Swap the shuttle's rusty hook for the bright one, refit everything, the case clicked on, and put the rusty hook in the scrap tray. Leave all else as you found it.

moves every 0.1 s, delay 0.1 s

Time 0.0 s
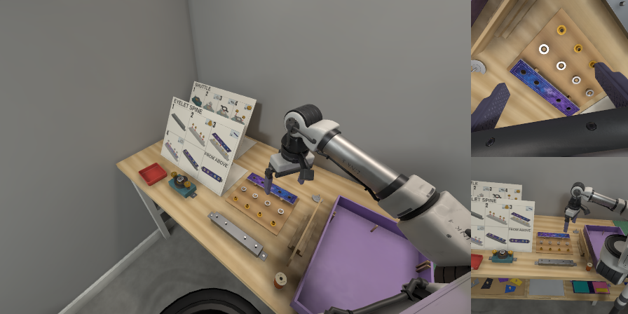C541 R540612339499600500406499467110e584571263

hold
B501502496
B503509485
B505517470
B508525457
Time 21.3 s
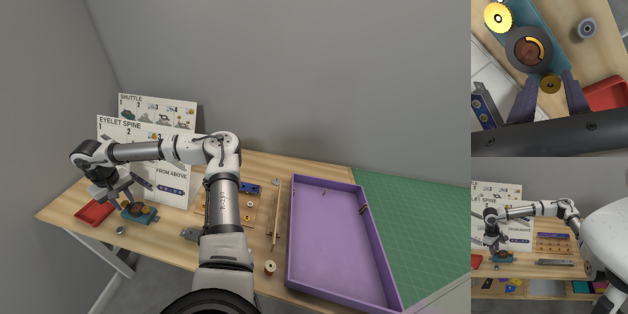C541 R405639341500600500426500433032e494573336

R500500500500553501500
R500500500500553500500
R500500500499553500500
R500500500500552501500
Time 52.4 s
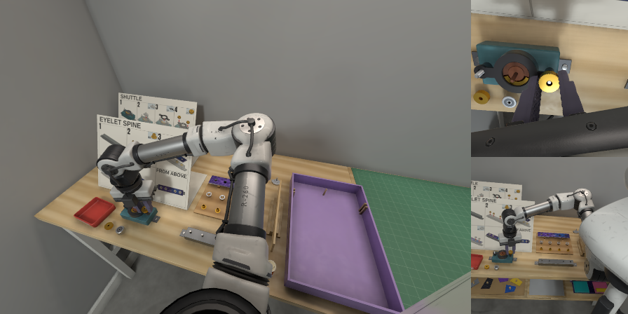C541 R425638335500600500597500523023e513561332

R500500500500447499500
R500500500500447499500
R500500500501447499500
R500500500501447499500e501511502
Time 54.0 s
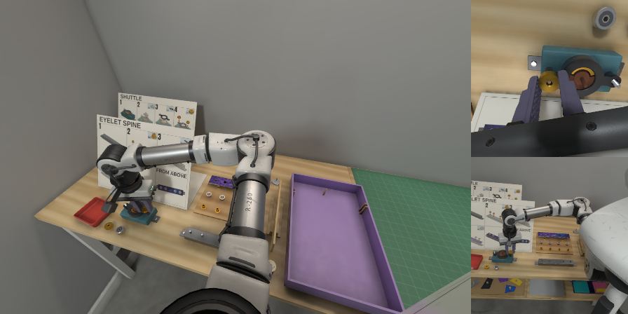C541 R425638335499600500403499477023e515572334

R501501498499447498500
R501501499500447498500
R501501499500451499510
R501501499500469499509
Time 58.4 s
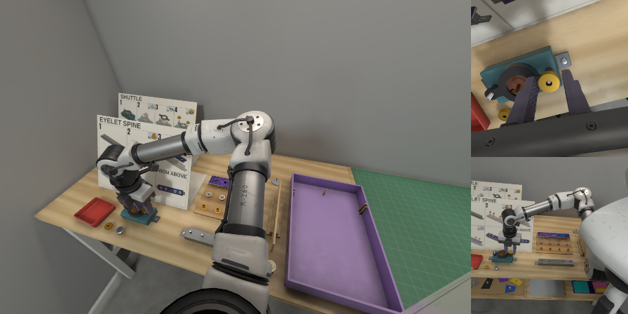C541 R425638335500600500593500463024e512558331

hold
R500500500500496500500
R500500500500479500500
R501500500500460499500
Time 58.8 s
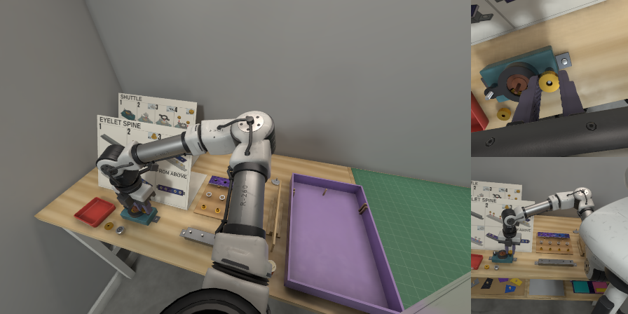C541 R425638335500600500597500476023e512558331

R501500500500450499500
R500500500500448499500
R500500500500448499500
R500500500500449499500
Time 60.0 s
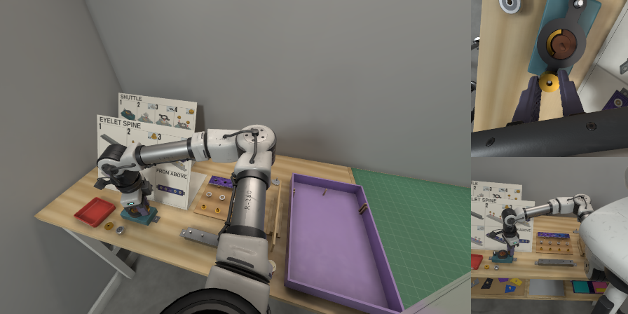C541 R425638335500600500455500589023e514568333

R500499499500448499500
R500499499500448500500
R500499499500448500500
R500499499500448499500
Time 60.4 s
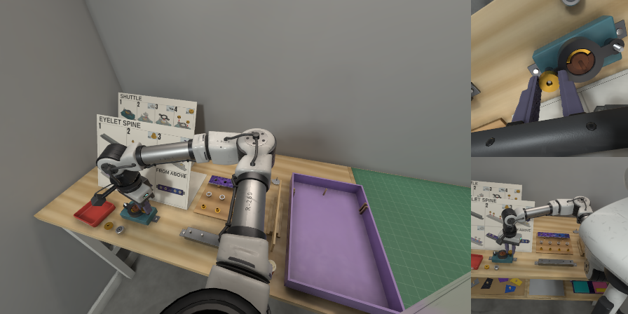C541 R425637335500600500405500532023e515570333

R500499499500449499500
R501499499500449499500
R501499498500448499500
R501498498500448499500
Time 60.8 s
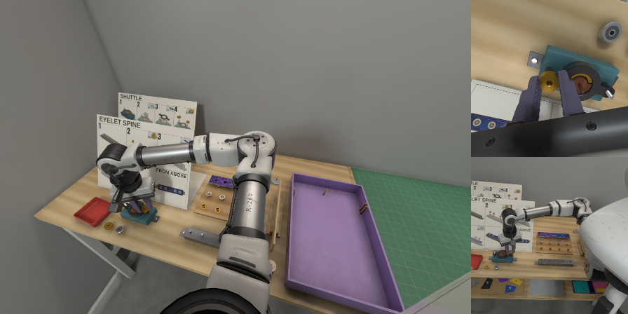C541 R425637335499600500410499457023e515572334

R501498499500448499500
R501499499500452499500
R501500499500470499500
R501500499500489499500
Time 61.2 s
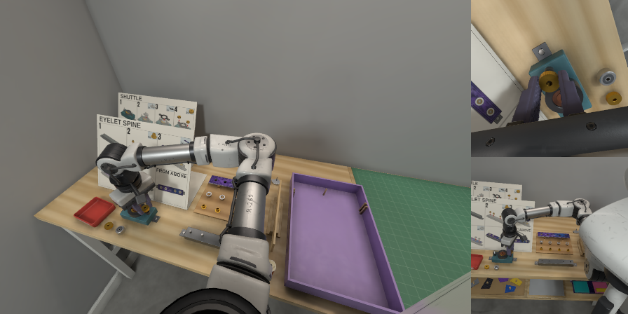C541 R425637335499600500453500412023e515573334

hold
hold
R501493499
R501486498499505500500
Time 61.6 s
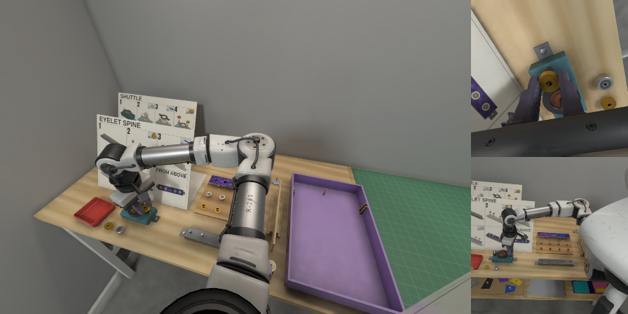C541 R425636335500600500455500411023e515573334

R499485496499525500500
R497488493500547500500
R493492487500557500500
R490496481500558501500
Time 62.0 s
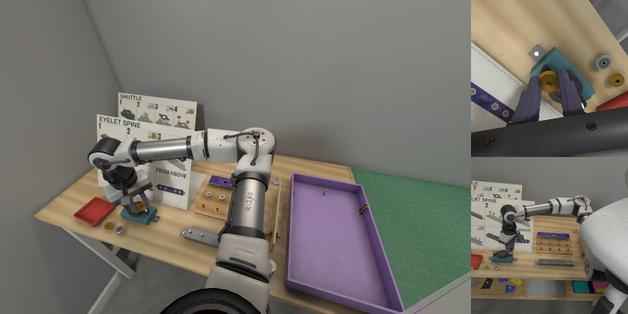C541 R423631331500600500409500459023e513568333

R489502478500559501500e488493501
R489507478500559501500e488498502
R489514480500559501500e486499502
R491519483500559501500
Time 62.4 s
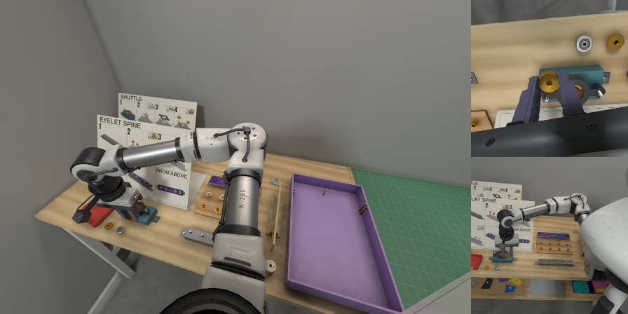C541 R419634323500600500406500534023e507566334

R494522489500559501500
R497524493499556501500
R499525497499535501500
R500524499500513500500
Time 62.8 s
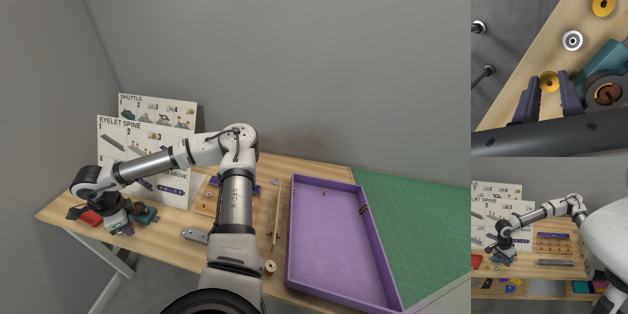C541 R417645319500600499453500588023e504568335

R500518500
R500511500
R500505500
R500502501500500500511
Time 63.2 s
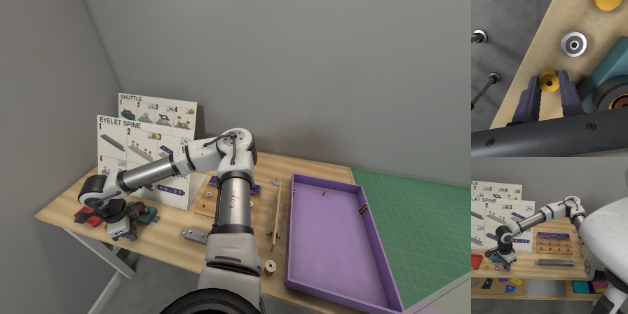C541 R417650319500600500455500589023e503571335

hold
hold
R500501500
hold
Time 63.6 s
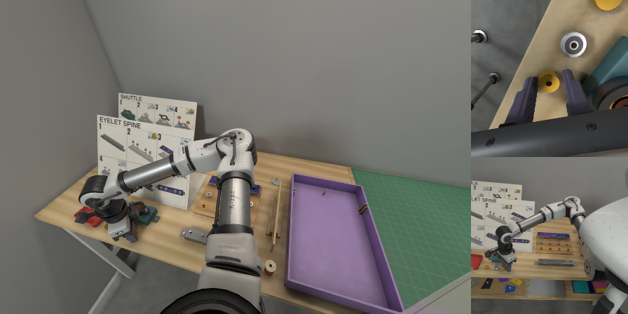C541 R417650319500600500455500589034e503571335

hold
hold
R500492500500504500500
R500483500500509500532
R500471501500514500500
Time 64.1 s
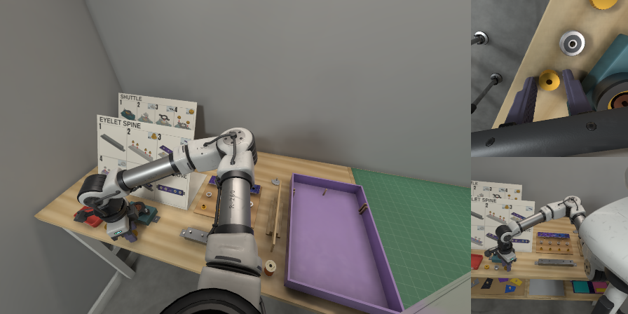C541 R417647319500600500461500592034e504569335

R500461503500518500500
R499454508500520500500
R498453513500520501500
R497460522500519500500
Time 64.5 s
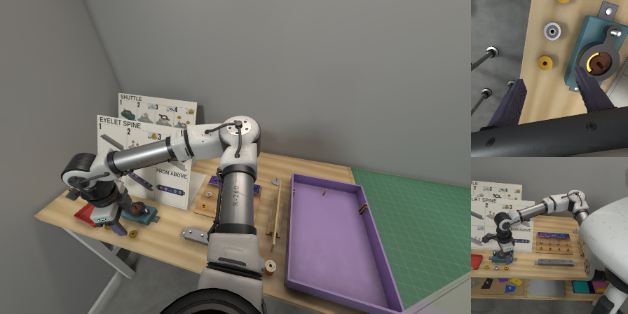C541 R417628323500600500488500599066e506559333

R496473530500519500500
R495498533500519500500
R496520530500518500500
R498531520500515500500
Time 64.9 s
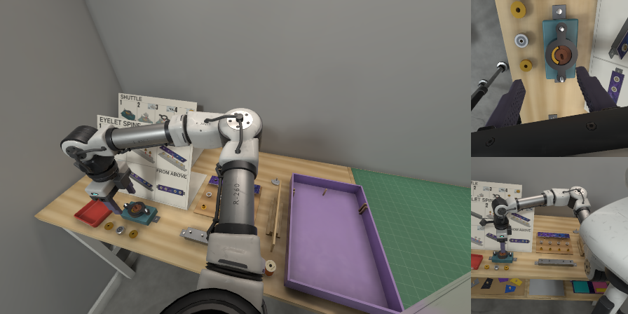C541 R415626336500600500516500599066e504558332

R499531510500512500500
R500521503501507500500
R500510500
hold
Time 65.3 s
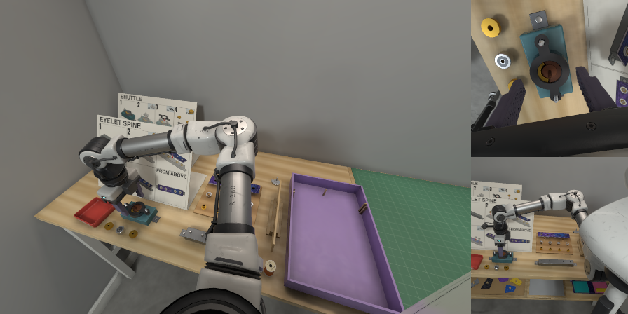C541 R415635338500600500528500596066e503562334

hold
hold
R499504501
R499509501
R499512500
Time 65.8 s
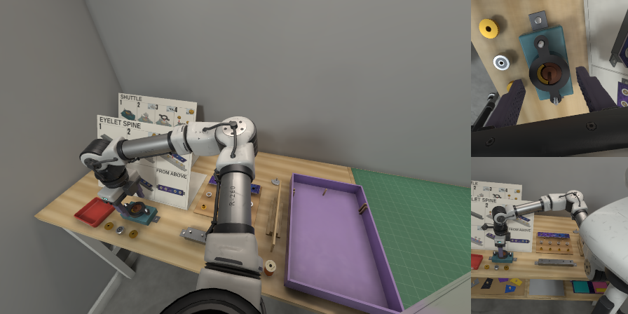C541 R415637338500600500527500596066e503563334

R500512500
R500508500
R500503500
hold
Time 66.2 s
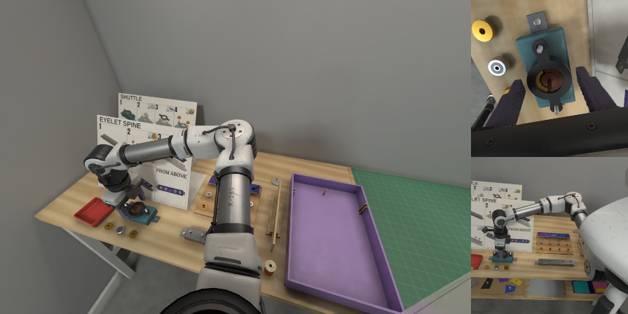C541 R415641338500600500527500596066e503565334

R500500500500500500460
R500500500500500500460
R500500500500500500460
hold
R500500500500500500460
R500500500500500500490
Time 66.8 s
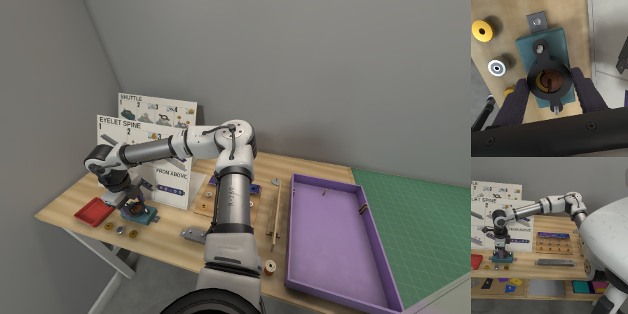C541 R415641338500600500527500596055e503565334

R500500500500500500490
R500500500500500500490
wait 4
R500488500
R501477498
R509477491
R518484483
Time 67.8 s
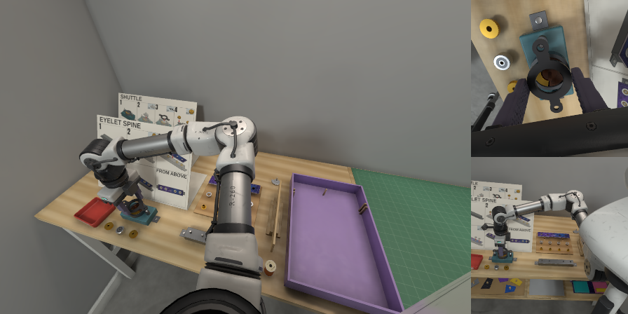C541 R416634337500600500527500596055e505561333

R528492474
R535499467
R538507465
R537515466
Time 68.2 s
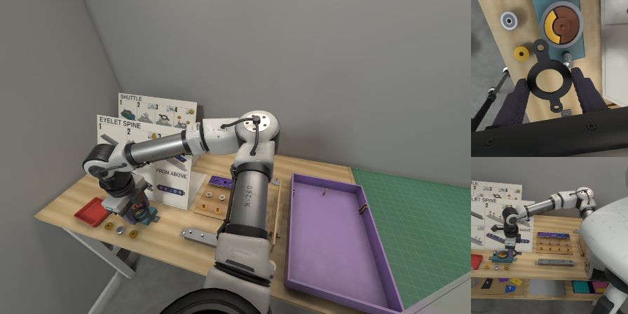C541 R430633324500600501527499596055e518557330

R530527472e524511496
R522535480
R512533489
R504526497
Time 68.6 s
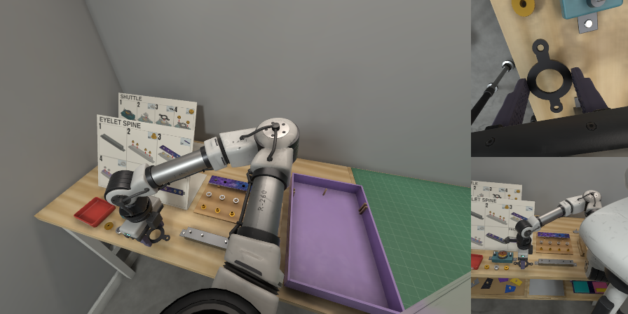C541 R440645314500600500527500596055e525562329

R500518500
R500512500
R500506500
R500502500500500500511
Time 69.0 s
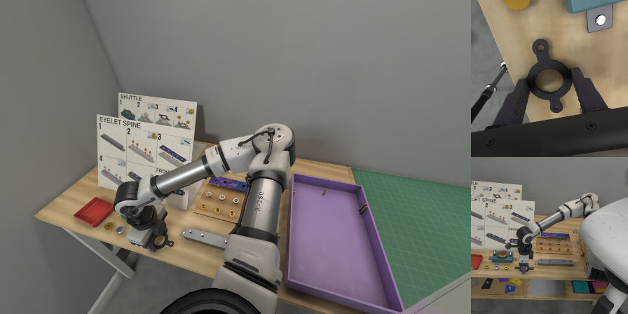C541 R440650314500600500527500596055e524565330

hold
hold
hold
hold
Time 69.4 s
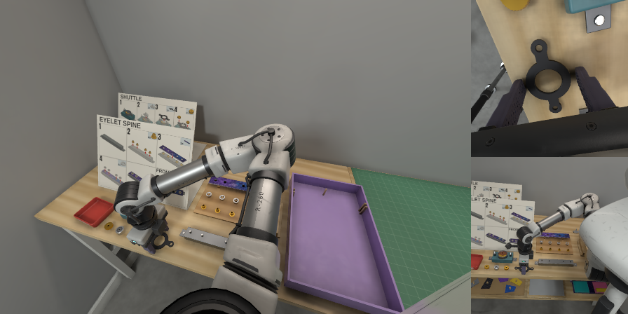C541 R440650315500600500527500596065e524565330

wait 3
R499497499
R499491499500500500465
R496477502
R493466507
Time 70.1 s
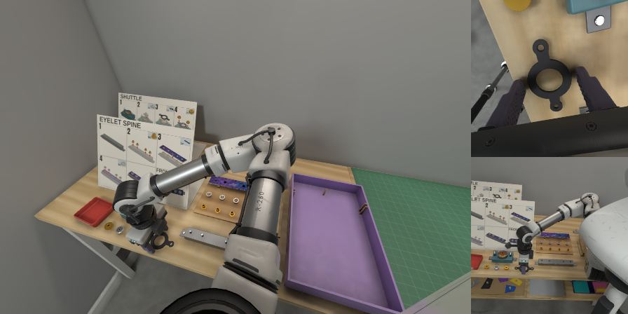C541 R440648314500600500527500596066e524562329

R484463515
R476467522
R470475527
R468483530
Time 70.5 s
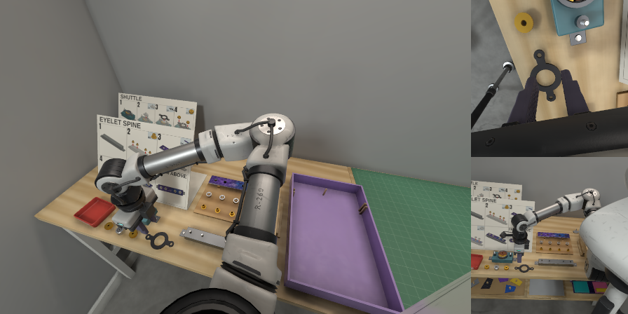C541 R432633322500600500527500596030e518557330

R466492532
R467499531
R475505524
R484509516
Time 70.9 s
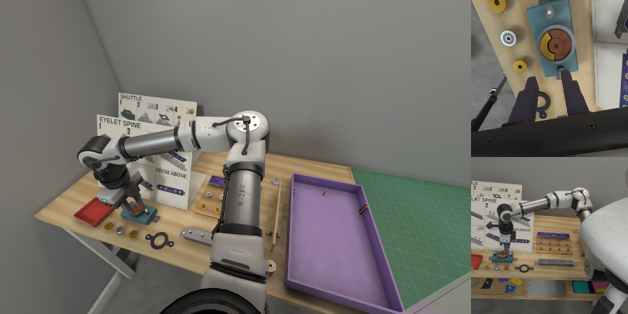C541 R418630335500600500527500596030e505559333

R492507508
hold
hold
hold
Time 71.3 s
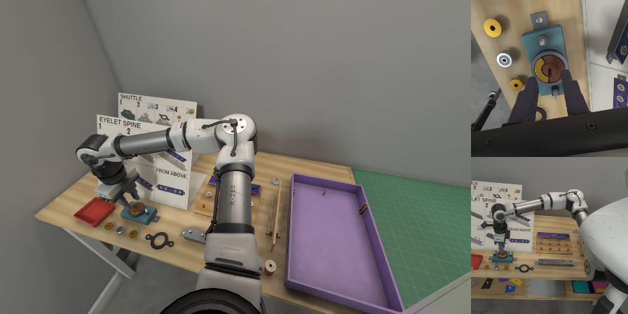C541 R415633338500600500527500596030e503561333

R500507501500500500490
R500513501
R500516500
R500516500
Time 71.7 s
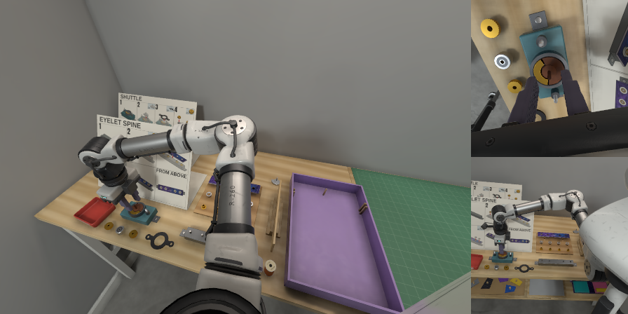C541 R415636338500600500527500596030e503563334

R500511500
hold
hold
R500500500500500501480
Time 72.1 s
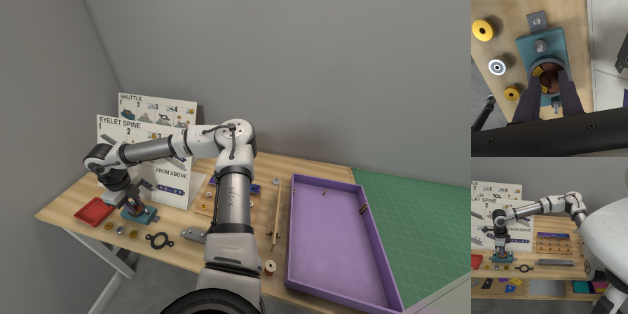C541 R415640338500600500527500596020e503564334

hold
R500500500500500500500
hold
hold
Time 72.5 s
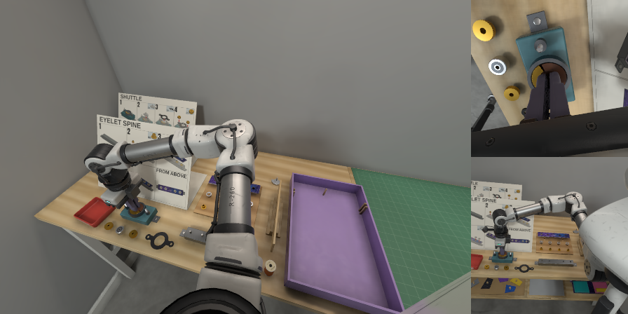C541 R415640338500600500527500596004e503564334

hold
R500491500
R501482500
R505476499
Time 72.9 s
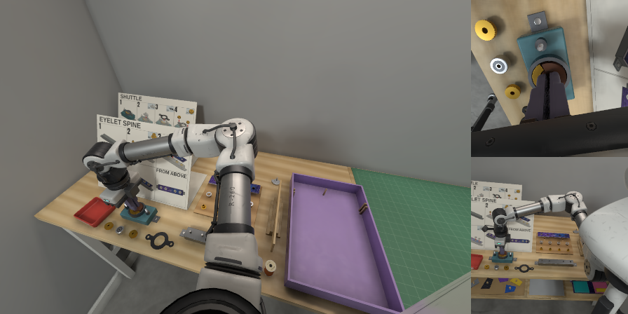C541 R415636338500600500527500596004e503562334

R511475497
R524476494
R536481492
R544491491
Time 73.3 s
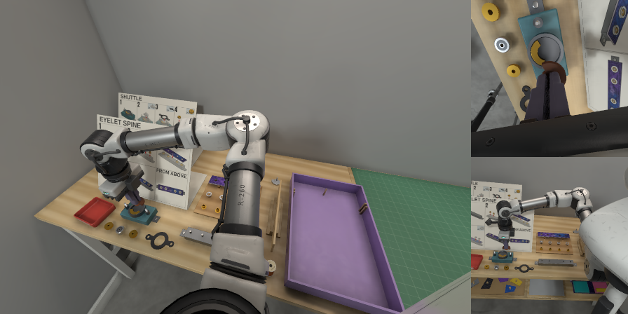C541 R425626336499600500527500596004e514556331

R545501490
R543513491
R539523492
R529533494
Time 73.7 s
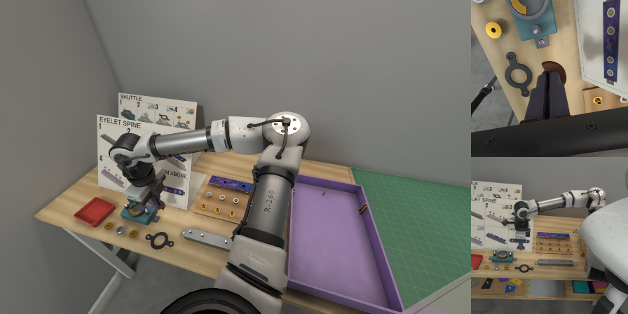C541 R443631332499600500527500596004e531557325

R519538496
R509534498
R503527500
R500518500
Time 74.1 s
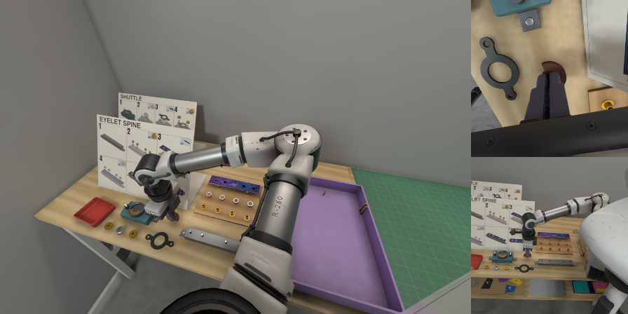C541 R448645331499600500527500596004e535563325

R500511500
R500505500
R500502500500500500518
hold
